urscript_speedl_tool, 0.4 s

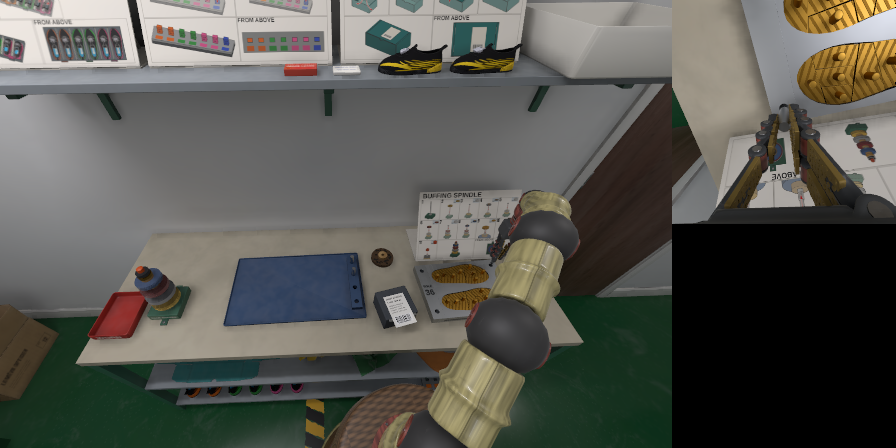R 641 851 655, 0 100 0, -100 0 8, 14. Base. Camera 951, 0 72 70, 100 0 0

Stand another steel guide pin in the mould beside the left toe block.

speedl(in_tool([0.004, -0.003, 0.027, 0.00, 0.00, 0.00]), a=5)
rq_move(237)
set_base([0.000, 0.000, 0.000])
